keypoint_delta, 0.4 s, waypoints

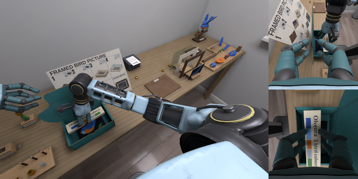R -256 532 267, -26 95 -18, -57 0 82, 26, tips 19 -22 130, 19 20 129, -19 27 131, -19 -29 131. L -387 369 279, 62 64 44, 57 1 -82, 22, tips 19 19 131, 19 -19 131, -19 -19 131, -19 19 131. Base. Head -34 49. Camera 658, 0 75 66, 100 0 0

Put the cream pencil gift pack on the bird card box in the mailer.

R496526509487500513505500489t500501500i500494498m500489498r500514497 L500501500498499504503500497t500500499i500499500m500499499r500501500
